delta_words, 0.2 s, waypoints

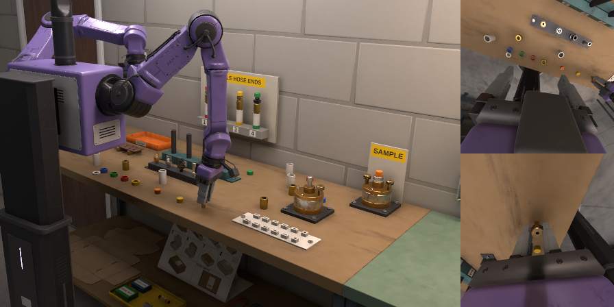R -70 605 1451, -19 98 9, -43 0 -90, 24. L -332 339 1757, 0 100 0, 85 0 -53, 94. Base. Camera 646, 1 30 95, 100 -2 0

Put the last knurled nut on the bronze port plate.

R right 9 up 47 away 1 cw 1 close 24 L left 1 tipaway 0 B500500500
